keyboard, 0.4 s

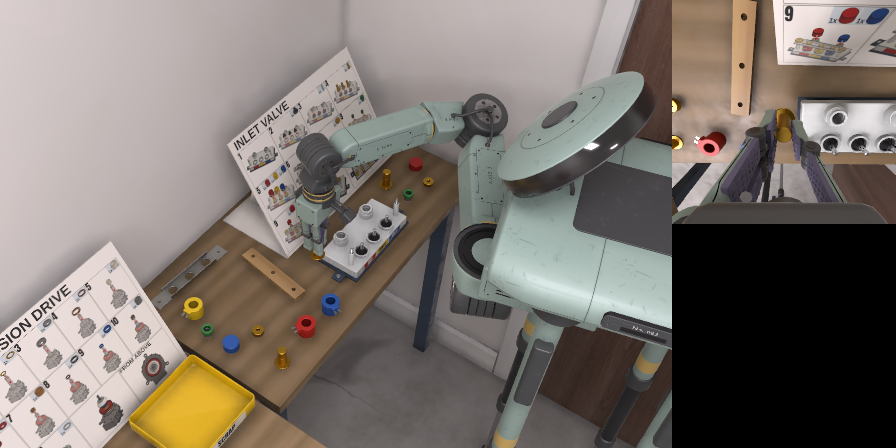R -16 1313 1120, -1 100 0, 58 1 82, 17. Base. Camera 2178, 1 75 66, 100 -2 0

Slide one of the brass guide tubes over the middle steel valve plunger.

> d78 r19 w47 x9
